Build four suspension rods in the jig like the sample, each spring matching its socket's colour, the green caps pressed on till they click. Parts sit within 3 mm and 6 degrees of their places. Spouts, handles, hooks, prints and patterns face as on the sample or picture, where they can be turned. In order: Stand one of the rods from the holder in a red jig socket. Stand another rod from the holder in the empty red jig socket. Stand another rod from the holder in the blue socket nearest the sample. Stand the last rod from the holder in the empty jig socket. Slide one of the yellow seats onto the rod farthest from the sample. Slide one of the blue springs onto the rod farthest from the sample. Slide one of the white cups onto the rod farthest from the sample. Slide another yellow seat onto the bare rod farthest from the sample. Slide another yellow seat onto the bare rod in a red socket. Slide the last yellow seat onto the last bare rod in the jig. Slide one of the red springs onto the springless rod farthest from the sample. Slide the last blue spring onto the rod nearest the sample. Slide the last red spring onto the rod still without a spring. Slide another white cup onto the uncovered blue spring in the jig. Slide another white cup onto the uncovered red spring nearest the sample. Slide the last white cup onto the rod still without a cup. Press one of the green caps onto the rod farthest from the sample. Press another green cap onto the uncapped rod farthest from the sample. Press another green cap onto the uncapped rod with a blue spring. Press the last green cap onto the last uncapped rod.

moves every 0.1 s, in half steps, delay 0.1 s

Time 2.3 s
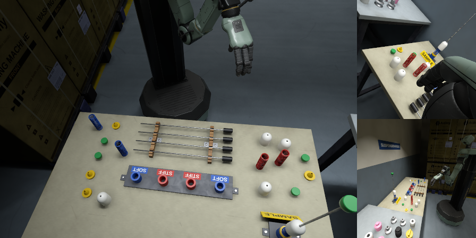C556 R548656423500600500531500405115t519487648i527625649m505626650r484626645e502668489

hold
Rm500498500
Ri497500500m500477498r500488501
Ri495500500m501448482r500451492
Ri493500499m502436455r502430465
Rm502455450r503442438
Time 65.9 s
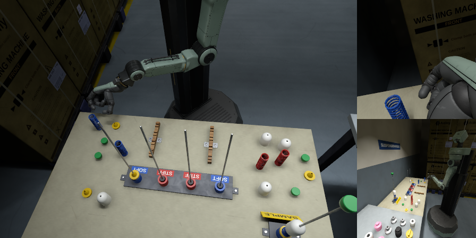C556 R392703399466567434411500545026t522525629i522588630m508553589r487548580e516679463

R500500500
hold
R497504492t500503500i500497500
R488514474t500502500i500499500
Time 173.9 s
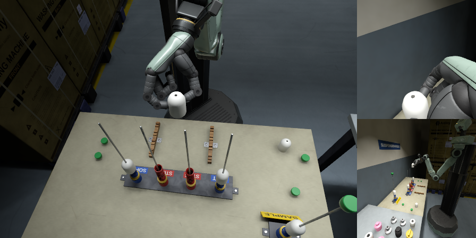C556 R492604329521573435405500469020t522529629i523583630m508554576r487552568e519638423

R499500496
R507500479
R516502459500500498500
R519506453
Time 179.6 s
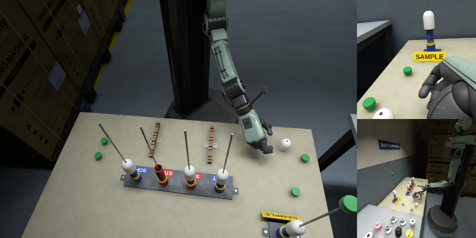C556 R580706356567574490485500401028t522523629i522589631m508553589r487548580e529650476

R525510502
hold
hold
hold
R512510498500498500500
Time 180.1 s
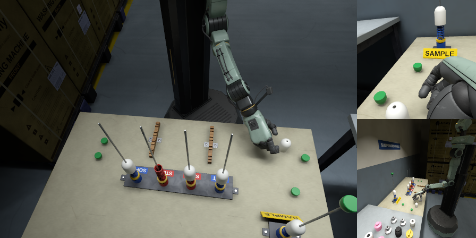C556 R583707356568573491487500401028t522523629i522589631m508553589r487548580e529650474

R526520498
R534526497
R538530496
R532524495
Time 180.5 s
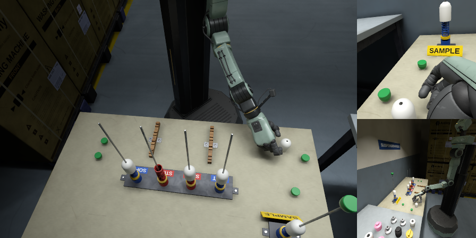C556 R589712356568573492488500401028t522523629i522589631m508553589r487548580e530650470

R522518499
R510508500
R502502500
hold
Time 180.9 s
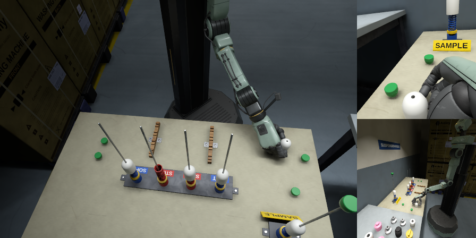C556 R593715355568573492488500401028t522523629i522589631m508553589r487548580e530650469

hold
Rt500502500i500498500
Rt500505500i501495500
Rt500505500i501495500
Rt500504500i501495500
Rt500503500i500495500
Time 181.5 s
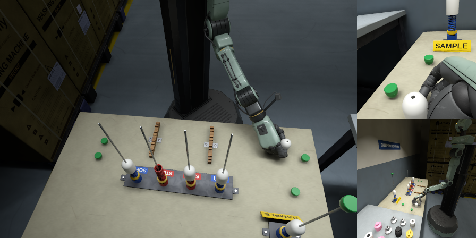C556 R593715355568573492488500401022t522527629i523584631m508553589r487548580e531650469

Rt500500499i500498499
Rt500502499i500496498m500500497r500500497
Rt501505498i501495497m500499496r500500496
R500496500
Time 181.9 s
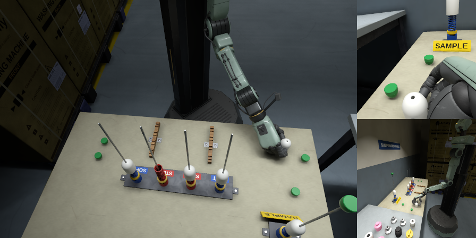C556 R593715355568573492488500401020t522528629i523582630m508553587r487548577e531650469

R498482500t500507498i501493498m500500496r500500496
R492464499500502500500t500507498m500500496
R471450494500504500500i501492498m500500496r500500497
R450442492500508500500m500500496r500501497
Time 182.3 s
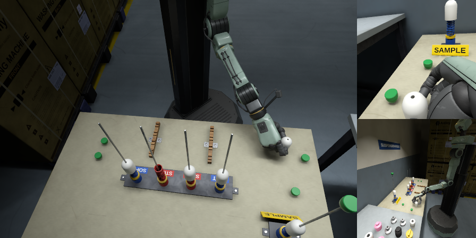C556 R590708355567573491486500401020t522529629i523582630m508552582r487548573e530650471

R436438490500512500500m500500496r500501497
R427434487500514498500m500500496r500501497
R423434488500514500500m500501497r500501497
R423434486500516500500
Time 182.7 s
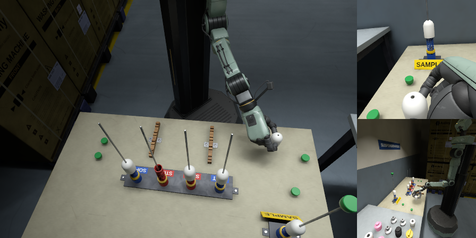C556 R574694352566573484477500403020t522529629i523582631m508553577r487550569e529650477

R421434488500518500500
R421434488502522500500m500501499r499502499
R423434488500528500500
R423434488500532500500
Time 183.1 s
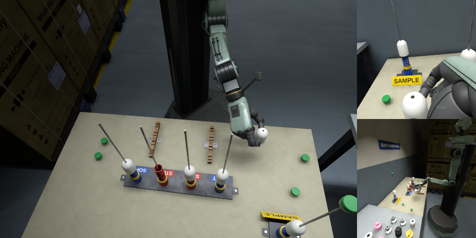C556 R557679349563573473460500408020t522529629i523582631m508554576r486552567e530650479

R423436490500534502500
R423434490500534502500
R423434490500534500500
R423434490500534500500
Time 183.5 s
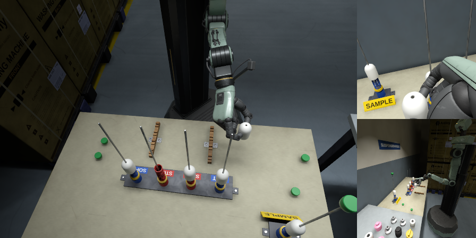C556 R539664346554573458438500422020t522529629i523582631m508554576r486552567e531650478

R425434489500534500500
R425432489500534500500
R423432490500532502500
R423434488500530502500
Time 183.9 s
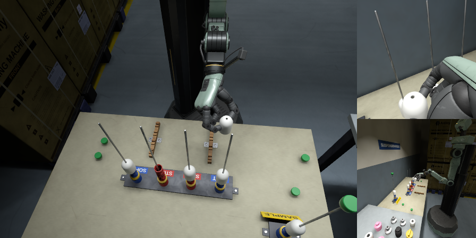C556 R521649344541573445420500440020t522529629i523582631m508554576r486552567e530650471

R425434487500530500500
R425434487500530500500
R425432487500530502500
R423432488502530502500
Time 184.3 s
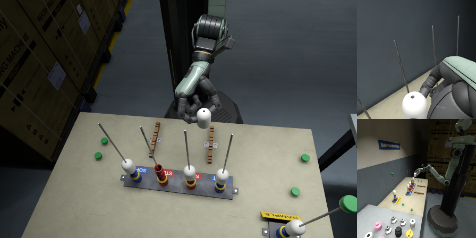C556 R504634341528573437409500459020t522529629i523582631m508554576r486552567e528650458

R423432488500530500500
R425432485500530502500
R425432485500530502500
R425434485500530500500
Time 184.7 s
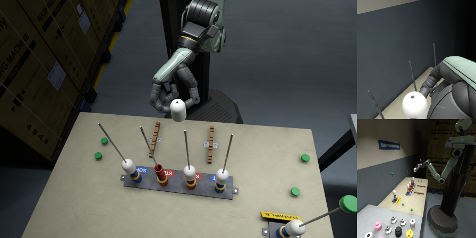C556 R486619338513573433402500481020t522529629i523582631m508554576r486552567e522645440

R427434485500528500500
R431438485502526502500
R445452484502522502500
R466468487500514500500
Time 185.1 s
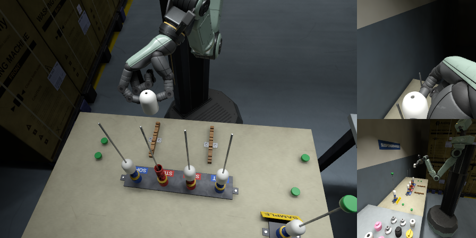C556 R471607335500573432400500500020t522529629i523582631m508554576r486552567e516638424

R485484492
R496494499500502502500
hold
hold
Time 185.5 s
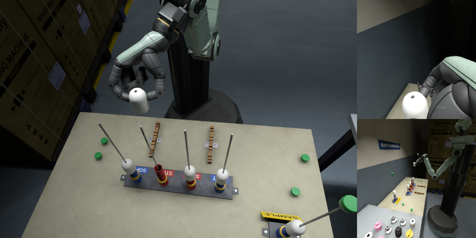C556 R468604334498573432400500503020t522529629i523582631m508554576r486552567e515636421

R500500476
R499500454498500498500
R500504447
R501510455
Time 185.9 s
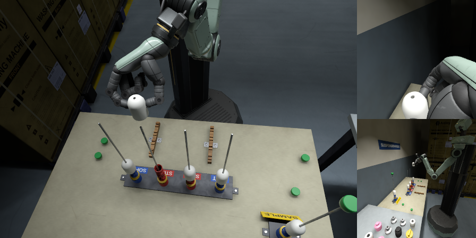C556 R468605326498573431400501503020t522529629i523582631m508554576r486552567e515634417

R500526474
R500542490
R500552500
R500552502
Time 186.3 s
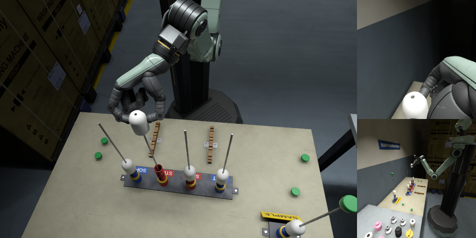C556 R468613322498573431400501503020t522529629i523582631m508554576r486552567e516636421

R500546500
R500538500
R500538502
R500544502
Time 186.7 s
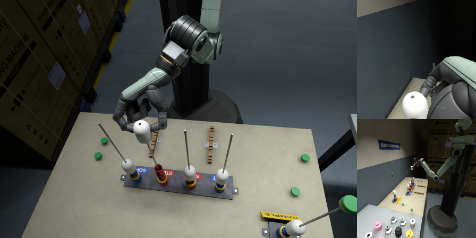C556 R468622322498573431400501503020t522529629i523582631m508554576r486552567e517639425

R500564500
R500584500
R500598500
R500602502
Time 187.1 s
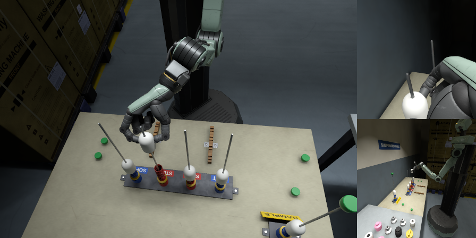C556 R468641322498573431400501503020t522529629i523582631m508554576r486552567e520644436

R500604502
R500602502
R500600500
R500596500
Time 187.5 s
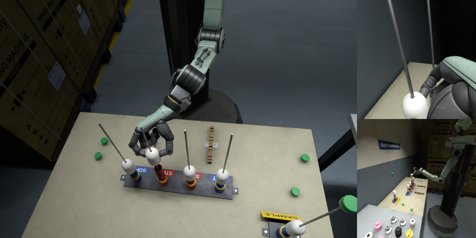C556 R468661322498573431400501503020t522529629i523582631m508554576r486552567e522646442

R500580502
R500562502
R500550500
R500546500
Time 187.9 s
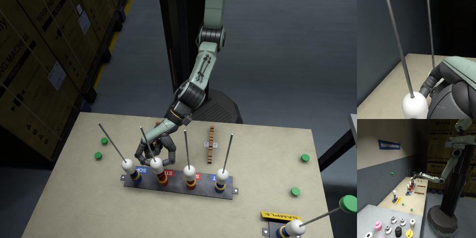C556 R468679322498573431400501503020t522529629i523582631m508554576r486552567e523647446

R500540500
R500534502
R500520502
hold
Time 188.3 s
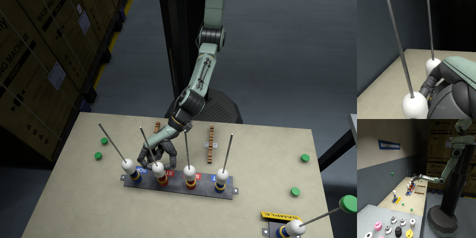C556 R468686322498572431400501503020t523529629i523582631m508554576r486552567e523647446

hold
hold
R500502500500502500500t500505498i501494498
R500502500500504500500t500502499i500498499
Rt500499500i500501500
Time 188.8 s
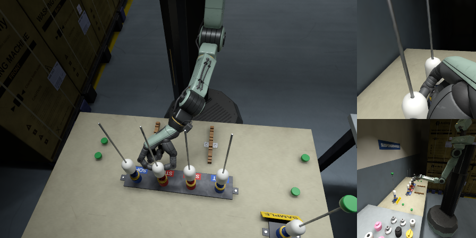C556 R468686322498572431400501504020t523529629i523582631m508554576r486552567e523647446

R500500502500502500500
R501500522t500498500i500501500
R501500542500502500500i500501500
R491502548t500497500i500503500
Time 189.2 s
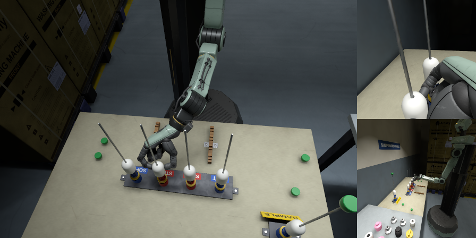C556 R468687325497573431400501506023t523527629i523584631m508554576r486552567e524648450

R479506546t499496500i499505500m500499506r500498505
R455516550502502500500m500498509r501497508
R434522555502504500500m500498509r501497508
R424524558m500500507r500499506
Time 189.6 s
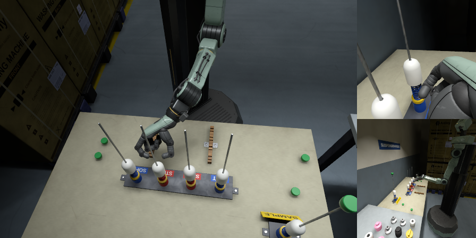C556 R461689336496573432400501507028t522523629i522589631m508552583r486549573e525649458

R422522557500504500500m500500505r500500504
R420524557504506501500r500500503
R420526555508506501500
R419524553508506501500
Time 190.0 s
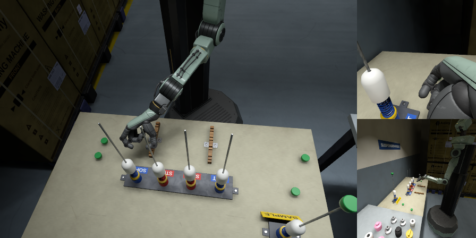C556 R443695349494575434400501510028t522523629i522589631m508552589r487548579e523649460

R420526555506506501500
R420524555506508501500
R419524553506508501500
R419526551506508501500
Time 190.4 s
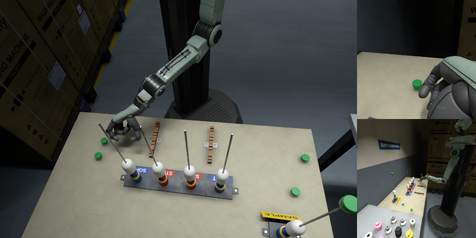C556 R427700360492577437401501514028t522523629i522589631m508552589r487548579e520649459

R421530551506508499500
R420530547504506499500
R426532542504506501500
R445530527504506501500
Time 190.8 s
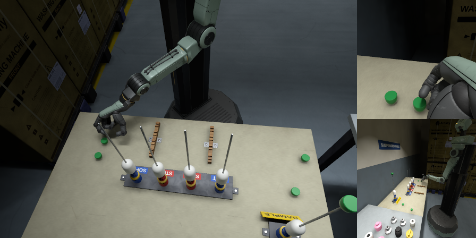C556 R407707373489580440402501519028t522523629i522589631m508552589r487548579e509647455

R467524509
R486512500502502500500
hold
hold
